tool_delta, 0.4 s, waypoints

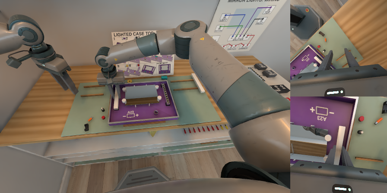R -171 533 440, 0 100 0, -100 0 -10, 23. L -355 400 372, 0 100 0, -91 0 42, 50. Base. Camera 572, 0 77 63, 100 0 0

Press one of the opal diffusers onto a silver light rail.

R500500512500500500477 L500501501500500500500 B500500500
